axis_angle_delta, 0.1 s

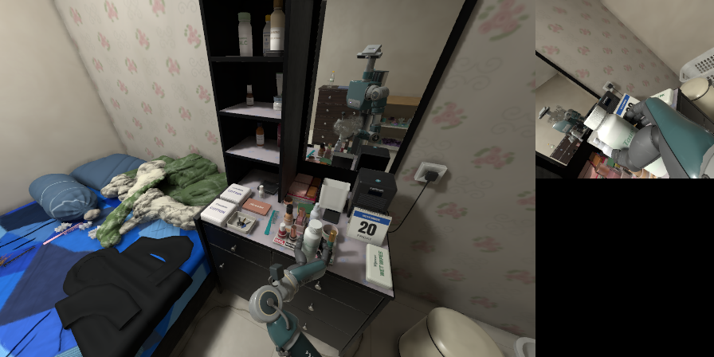R 440 -248 420, 89 -46 -1, -46 -89 -1, 41, tips 14 17 124, 21 72 125, 4 73 125, -13 73 122, -28 71 109. Base. Head -15 34. Camera 137 -25 886, 80 -21 -56, -26 -97 0

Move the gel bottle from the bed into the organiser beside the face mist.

position: 0.1 -0.3 0.3; rotation: 0.06 0.02 1.00 0.7; gripper: 2.6; thumb: 0.1 3.2 -0.8; index: 0.0 -1.7 -0.4; middle: 0.0 -0.8 -0.2; ring: 0.0 -0.5 -0.1; little: 0.0 -0.2 0.0
base: 0.0 0.0 0.0
